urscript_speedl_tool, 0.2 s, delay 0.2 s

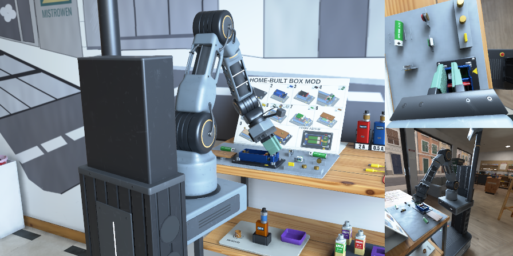R 271 378 1344, 49 82 -29, -50 0 -86, 14. Base. Camera 1281, -1 21 98, 100 3 0

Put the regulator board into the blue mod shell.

speedl(in_tool([0.069, 0.022, -0.040, 0.00, 0.00, 0.00]), a=5)
rq_move(217)
set_base([0.000, 0.000, 0.00])
